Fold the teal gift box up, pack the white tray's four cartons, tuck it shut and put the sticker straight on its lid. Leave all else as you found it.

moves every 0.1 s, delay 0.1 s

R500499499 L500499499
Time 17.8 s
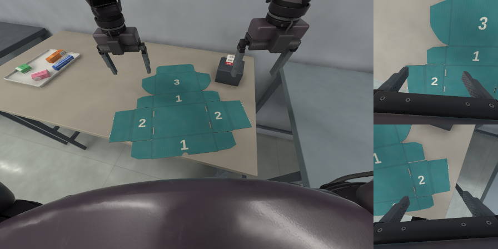C558 R549565332500600500600500505110e592494268 L450576349500600500600500505110e417499280

hold
R500496499e498496502 L499496499e502497502
R499492499e498492502 L499492498e501493502
R499488498e499489503 L500488498e501490502
R500485498e499486503 L500485498e502487503
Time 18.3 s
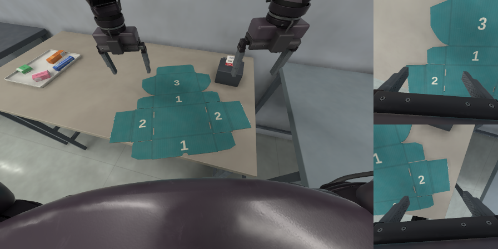C558 R549565332500600500600500505110e592494268 L449576349500600500600500505110e417499280

R500481499e498482502 L500482499e502483503
R500478499e498479502 L500479499e503481502
R500476499e497478502 L500476499e503479502
R499473499e496477501 L500472499e504478501
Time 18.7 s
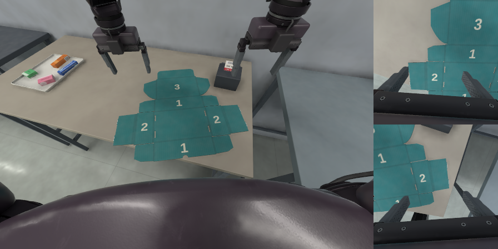C558 R549564332500600500600500505110e592494268 L450575349500600500600500505110e417499280

R499476498e497478502 L500476499e503479501
R500478498e498479502 L499478498e502480502
R500479499e498479503 L499479498e502480502
R500479499e498479503 L500479499e502480502
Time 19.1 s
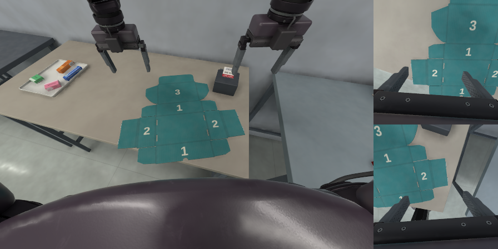C558 R549563331500600500600500505110e591494268 L450574349500600500600500505110e417499280

R500479499e498479503 L500479499e502480503
R500478499e498479502 L500479499e502480503
R500478499e498479502 L500478499e502480502
R500479498e498480503 L500479498e502480502
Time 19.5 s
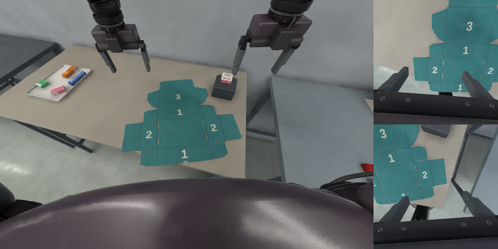C558 R549563332500600500600500505110e591494268 L450574349500600500600500505110e417499280

R500480498e499480503 L500480498e502481502
R499479499e498480503 L499479499e502481502
R499479499e498480503 L499479499e502481503
R500480499e498480503 L500480499e502481503
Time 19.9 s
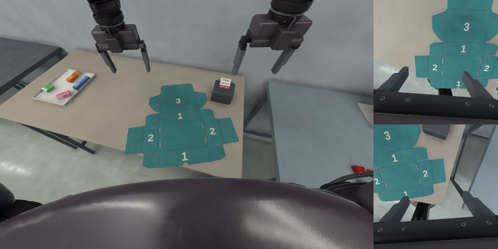C558 R549563331500600500600500505110e591494268 L450574349500600500600500505110e417499280

R500479498e498479502 L500479498e502481502
R500479498e498479502 L500479498e502480502
R500478498e497479503 L500478498e503480502
R500479499e498480503 L499479499e503481503
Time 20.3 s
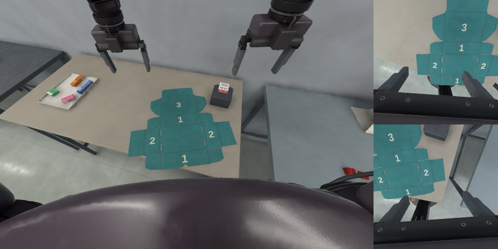C558 R549563331500600500600500505110e591494268 L450574349500600500600500505110e417499279

R499480499e498480503 L499480499e502481503
R499479499e498479503 L500479499e502481503
R500478499e498479503 L500478498e502480502
R500478498e498479502 L500478498e502480502
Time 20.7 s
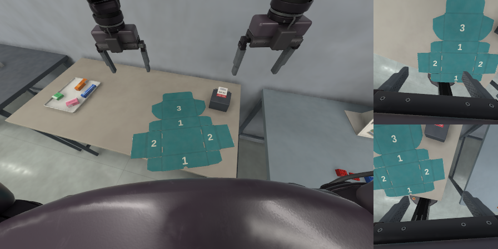C558 R549563331500600500600500505110e591494268 L450574349500600500600500505110e417499279

R500479498e498479502 L499479498e502480502
R499479498e498479503 L500479498e502480503
R499479499e498479503 L500479499e503480503
R500478499e498479503 L500479499e503480503
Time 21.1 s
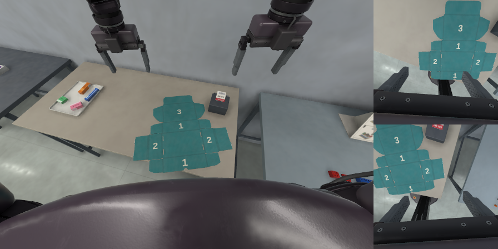C558 R549563331500600500600500505110e591494268 L450574349500600500600500505110e417499279

R500477499e497479503 L499478499e503480502
R500479498e498480503 L499479498e502481502
R499480498e498480503 L500480498e502481503
R499480498e498480503 L500479498e502481503
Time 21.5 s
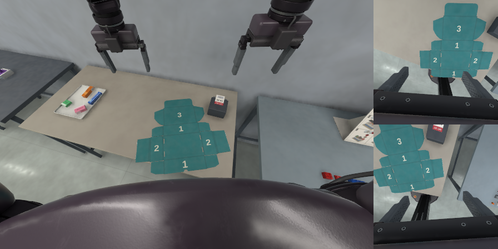C558 R549563331500600500600500505110e591494268 L449574349500600500600500505110e417499279

R500480499e498480503 L500480498e502481503
R500483499e499481504 L500483498e501482503
R500486498e500484504 L500487499e501484504
R500490498e499489504 L499490499e501490504
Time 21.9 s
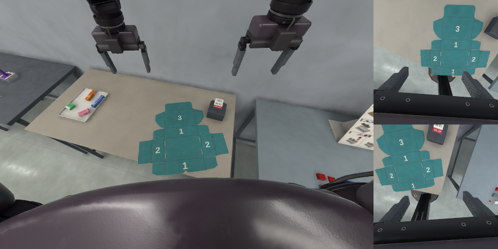C558 R549564331500600500600500505110e592494268 L450575349500600500600500505110e417499279

R499494499e498494503 L499494499e502495503
R499497499
L500498498
hold
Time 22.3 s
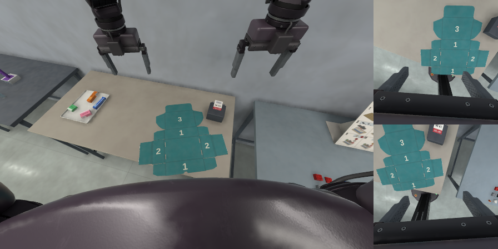C558 R549565331500600500600500505110e592494268 L450576349500600500600500505110e417499280

hold
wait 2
L500502499
L502506498500502500500
L504510497499503499500
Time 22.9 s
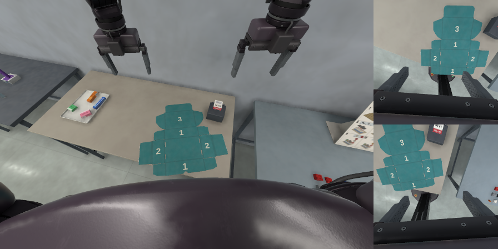C558 R549565331500600500600500505110e592494268 L450577349500600500600500504110e417499280

L505513497498503499500
L507517497498504499500e499513512
R500499498 L510522496498505498500e496516514
L511525495498506498500e496517514
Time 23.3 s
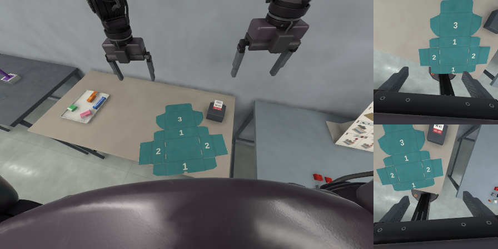C558 R549565331500600500600500505110e592494268 L453584348501600497600499499110e416503283

L512528493498507498500e496519514
L514530492498507497500e495522515
L516532491498507496500e495524515
L517534489498508495500e494527515
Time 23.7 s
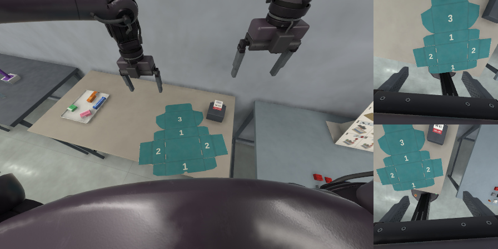C558 R549565331500600500600500505110e592494268 L459597346505600493599494488110e413511288

L519536487498508494500e494530515
L520536485498508494500e493532514
L521536484498507493500e493536513
L522536482499507492500e492537510
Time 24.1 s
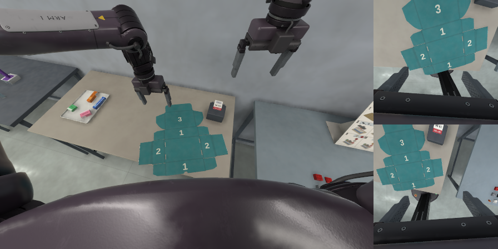C558 R549565331500600500600500505110e592494268 L467613341512599489596486477110e409523294

L523535481499506491500e492539508
L524533479500505491500e490541505
L523532479500504491500e492540503
L522530479501503491500e490542500
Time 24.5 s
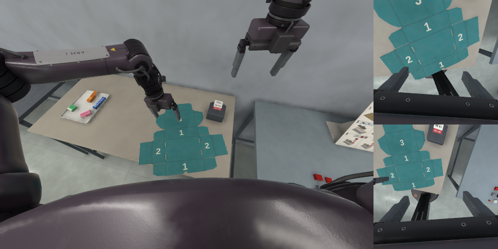C558 R549565331500600500600500505110e592494268 L478628332524596486591473469110e405540297

L521527479501502490500e490543497
L520526479501500490500e490544492
L517523480502499491500e490542489
L515521481503498492500e491541486
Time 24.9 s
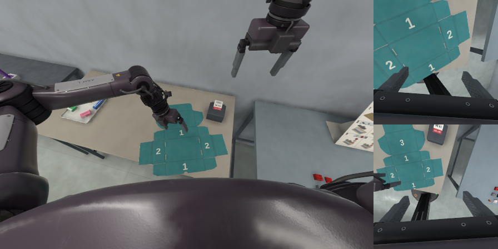C558 R549565331500600500600500505110e592494268 L487641324537592487586461467110e400559295

L512520483503496492500e490540482
L508519484503495493500e490537479
L505518485503494495500e491535477
L501517486503492496500e492533474
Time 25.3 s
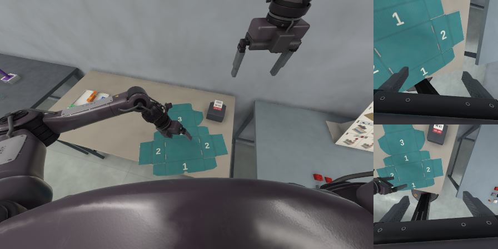C558 R549565331500600500600500505110e592494268 L492650317547588493583454470110e396576287

L497517487502492497500e491530471
L493517488502492498500e491526470
L490516489503491500500e491523469
L487515488503491501500e492519469
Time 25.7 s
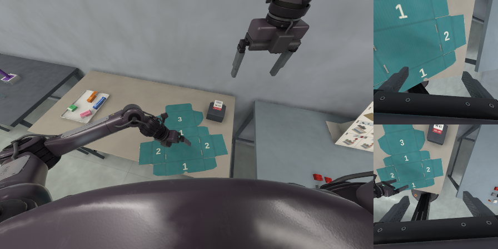C558 R549565331500600500600500505110e592494268 L490658312550586503585451479110e391589275

L483516488502491502500e492516469
L480516488502491504500e492513469
L479514487502491505500e493510470
L477513487502491505500e493507471
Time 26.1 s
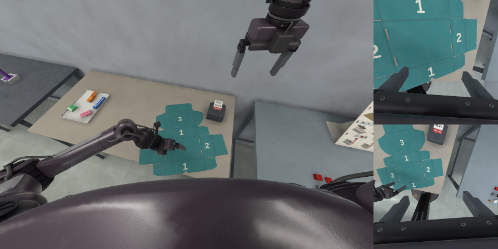C558 R549565332500600500600500505110e592494268 L482665307545588512589456489110e388596261

L476513487501492506500e494506472
L476511486501493507500e495504474
L475510486501494507500e495501476
L476509486501494507500e495500478
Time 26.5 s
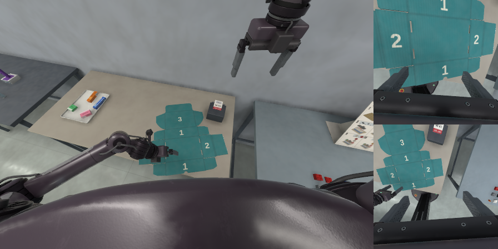C558 R549565332500600500600500505110e592494269 L472670302535592519593464499110e385598248

L476508486501495507500e496498480
L478507487500496507500e497499482
L479506488500496507500e497498484
L481504488500496506500e497497486
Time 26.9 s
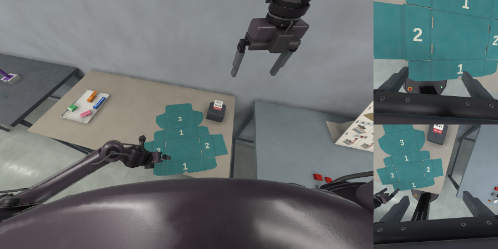C558 R549565332500600500600500505110e592494269 L461673297524595521596474506110e382597239

L483503489500497506500e497497488
L485503490500498505500e498498490
L488502491500498504500e499498492
L490501493500498504500e499499494
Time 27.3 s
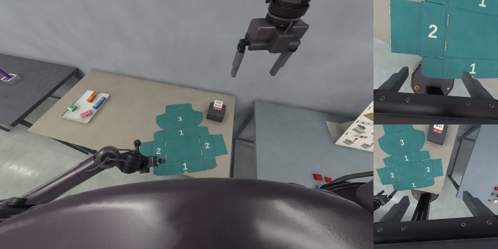C558 R549565332500600500600500505110e592494269 L454675292515596522598482510110e381595233

L493500494500499503500e500499496
L495500496e500500497
L498500497500500501500e500501499
hold
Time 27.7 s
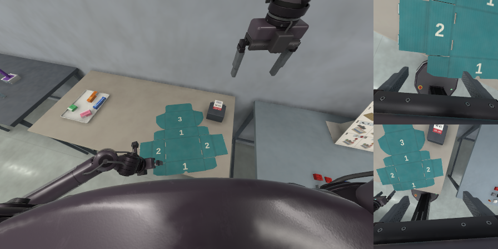C558 R549565332500600500600500505110e592494269 L451675290512597522598486511110e380594231

hold
L500500499
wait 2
R501499499
R503499499501500501500
R506498500502500502500
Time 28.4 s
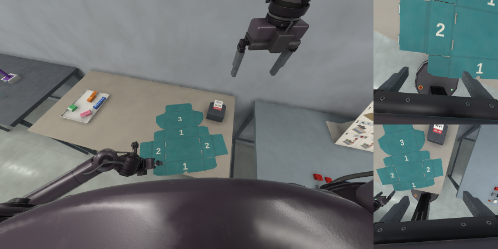C558 R549565332500600500600500505110e592494269 L451675290511597522598486512110e380594231

R508498501503500504500
R511498502504500505500
R513498502504500505500e515507490
R513498503505500506500e517508488
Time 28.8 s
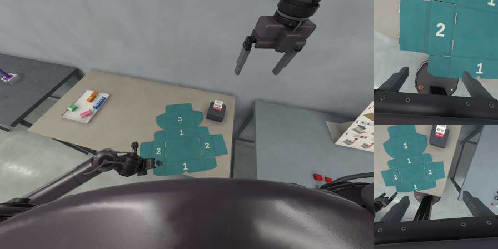C558 R552564333495600504600505505110e598497266 L451675290511597522598486512110e380594231

R513498503506500508500e521512487
R513499503507499509500e524516486
R513499504507499510500e525520485
R511500504508499511500e525523485
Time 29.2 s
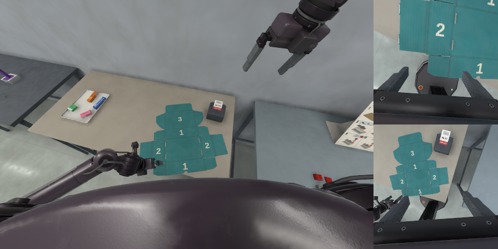C558 R558564335484598513599516506110e607502260 L451675290511597522598486511110e380594231

R508501504509499512500e525527484
R505501504510498513500e525531484
R501500504511497514500e524536486
R497500504511497514500e522539488
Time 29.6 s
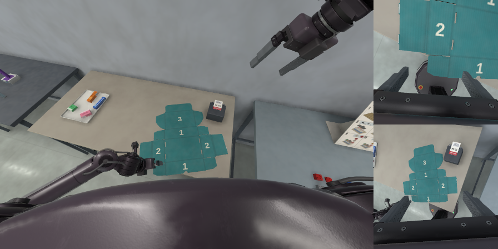C558 R561564337466591525594532512110e618514252 L451675290511597522598486512110e380594231

R492499505512497515500e519543490
R486497506512496516500e517545492
R482496506513496517500e513548494
R479497506513496517500
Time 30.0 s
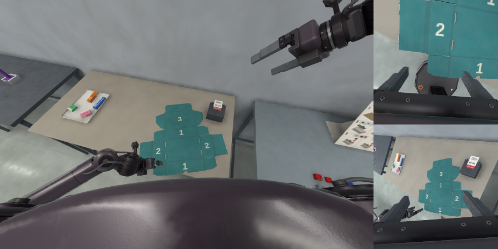C558 R558564340445575537583550524110e627533247 L451675291511597522598486511110e380595231

R476502507512498516500
R476516511509501513500e500551506
R479540515504505509500e496548509
R484565515498508502500e493543510
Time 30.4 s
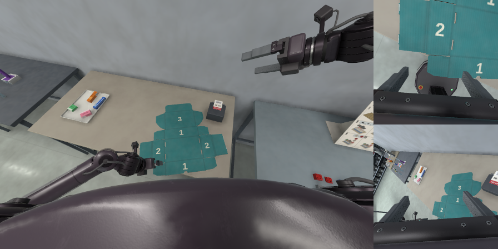C558 R549567345429552547569563536110e629557248 L451675291511597522598486511110e380595231

R490585508492509495500e493534507
R495593497489509490500
R499596485488508487500
R501592475488506486500
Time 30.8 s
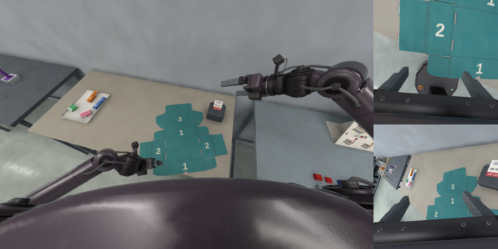C558 R544601349437559550575562521110e626572251 L451675290511597522598486512110e380595230

R500586467488504485500e493520501
R499577462489502484500e493517503
R498568459490500484500e493517502
R498560457491498486500e492517501
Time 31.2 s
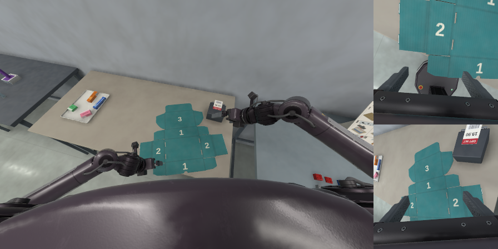C558 R543639336455579541588546506110e623580251 L451675290511597522598486512110e380594231

R499552456491497487500e493515500
R499543458493496488500e493513501
R499536461494496489500e494512501
R499529465495496490500e494511501
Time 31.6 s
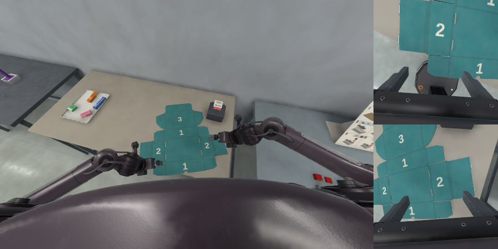C558 R543662318471591529596528506110e621586251 L451675291511597522598486511110e380595231

R500522470496496492500
R500517475496496494500
R500513480497497495500
R500508487498498497500
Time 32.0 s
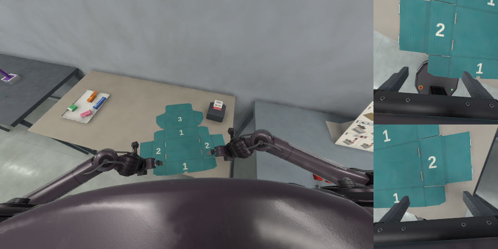C558 R542673305481596521598517510110e619590251 L451675291511597522598486511110e380595231

R500504493
R500501497500500499500
hold
hold
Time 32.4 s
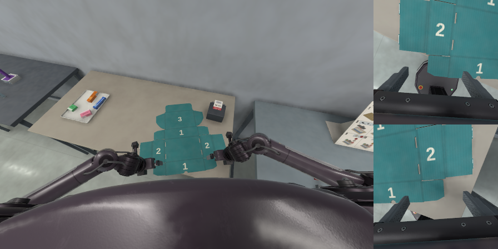C558 R542676301484597519598514511110e618591250 L451675291511597522598486511110e380595231

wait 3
R500499499
hold
hold
R500522499500500500460 L501523500500500500460
R499545499500500501460e492513497 L502545501501500500460
